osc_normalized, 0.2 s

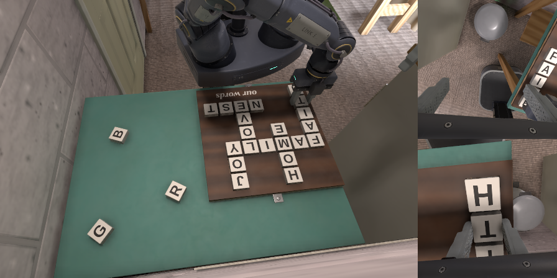R 382 27 32, 0 0 -100, 27 96 0, 41. L 501 201 244, 0 0 -100, 0 -100 0, 110. Base. Camera 697 -434 615, -44 20 -88, 38 92 1

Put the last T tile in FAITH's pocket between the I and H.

[0.000, 0.000, 0.000, 0.000, 0.000, 0.000, 0.04, 0.000, 0.000, 0.000, 0.000, 0.000, 0.000, -1.00, 0.000, 0.000, 0.000]
